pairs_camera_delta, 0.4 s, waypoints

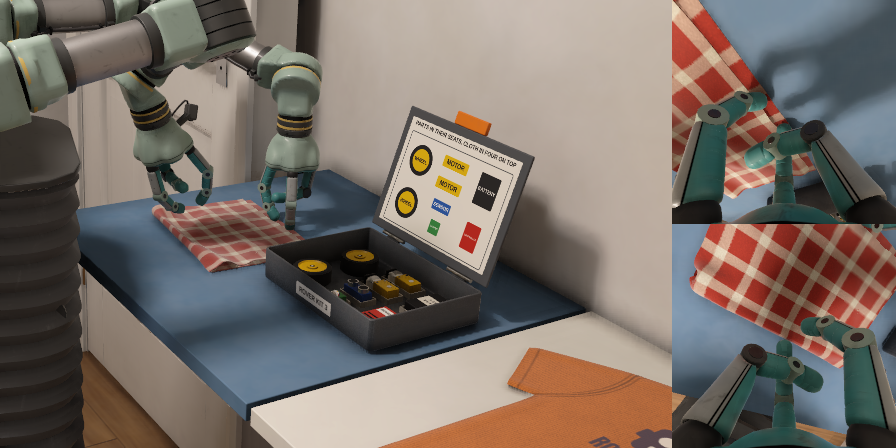R -248 -37 1812, 22 82 53, 53 36 -77, 29, tips 0 28 103, 24 14 146, -10 6 146. L -79 -14 1919, -6 93 37, 85 -14 51, 38, tips 0 -29 102, 25 -14 148, -20 -12 148. Base. Camera 1494, 6 -93 -37

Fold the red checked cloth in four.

R: position x=+1 y=+0 z=+0 grip=-1 thumb thumb_x=+0 thumb_y=+0 thumb_z=+0 index index_x=+0 index_y=+0 index_z=+1 middle middle_x=+0 middle_y=+0 middle_z=+0 | L: position x=+1 y=+3 z=+1 rotation rx=-0.1 ry=+0.2 rz=-0.1 grip=-21 thumb thumb_x=+0 thumb_y=+0 thumb_z=-1 index index_x=-10 index_y=+6 index_z=-1 middle middle_x=+5 middle_y=+2 middle_z=-1 | base forward=+0 left=+0 turn_left=+0.0
